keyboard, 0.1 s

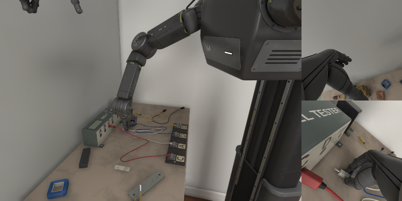R -118 474 779, -8 100 3, 29 0 96, 7, tips 12 28 105, 21 48 106, 6 47 105, -9 34 55, -18 33 50. L -213 -44 432, 0 100 0, 100 0 9, 81, tips 13 10 103, 18 -89 104, 3 -90 105, -11 -90 102, -24 -88 86. Base. Camera 487, 0 37 93, 100 -1 0

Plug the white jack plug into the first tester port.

R> x7 thumb 0 4 -1 index -1 -3 0 middle 0 3 0
